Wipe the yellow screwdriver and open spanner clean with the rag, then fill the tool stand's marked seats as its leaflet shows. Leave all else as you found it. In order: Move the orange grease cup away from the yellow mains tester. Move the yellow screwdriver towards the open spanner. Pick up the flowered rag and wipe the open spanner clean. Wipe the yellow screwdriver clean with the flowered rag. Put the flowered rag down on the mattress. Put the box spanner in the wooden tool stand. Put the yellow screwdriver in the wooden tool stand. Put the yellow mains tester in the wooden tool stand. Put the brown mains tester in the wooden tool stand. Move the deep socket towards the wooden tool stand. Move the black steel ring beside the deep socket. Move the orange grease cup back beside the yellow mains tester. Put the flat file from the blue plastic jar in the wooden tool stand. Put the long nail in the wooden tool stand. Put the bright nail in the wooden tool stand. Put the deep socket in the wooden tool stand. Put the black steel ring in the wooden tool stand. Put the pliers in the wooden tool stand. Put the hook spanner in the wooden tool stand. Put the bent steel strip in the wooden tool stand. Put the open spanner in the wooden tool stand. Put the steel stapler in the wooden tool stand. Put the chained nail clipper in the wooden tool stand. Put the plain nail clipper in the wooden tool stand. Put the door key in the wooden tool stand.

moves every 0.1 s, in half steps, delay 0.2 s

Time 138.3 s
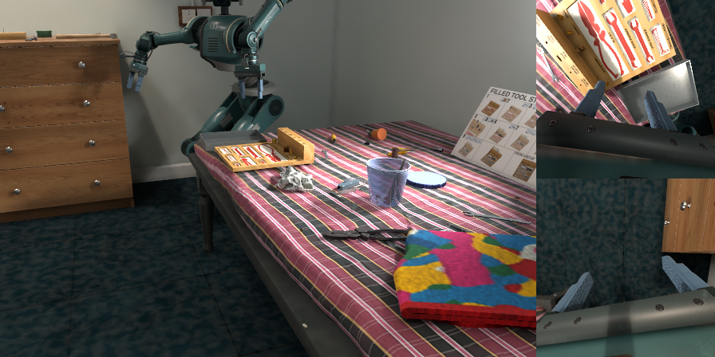C520 R333608849471594481446500584110e339557934 L482600724504600491405507532063e513494772

L493550511482458505500e457500468
L494548513485460506500e479518469
L494550515485458506500e522546469
L495550511485458506500e542564470
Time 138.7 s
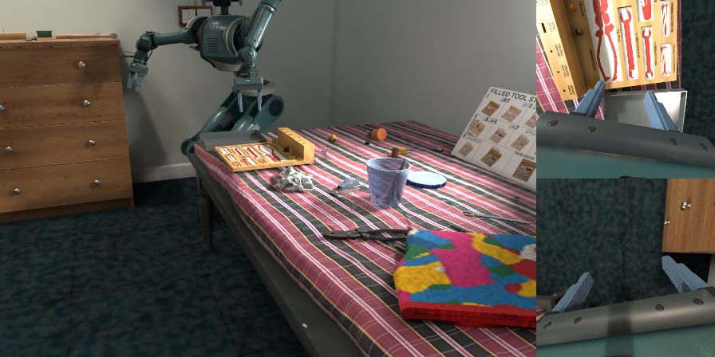C520 R333608849471594481446500584110e339557934 L481611727506598480400506500063e506493767

L497532505486472504500e529546480
L498512502494488501500
hold
hold
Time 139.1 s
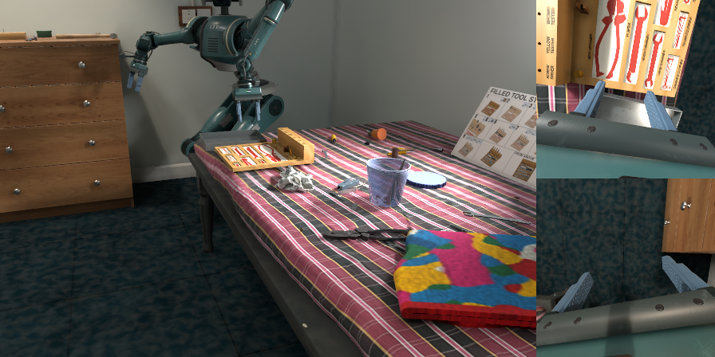C520 R333608849471594481446500584110e339557934 L479621729509595471404500472063e512504761

hold
B497501500
B490503501
B480506503
B472508504
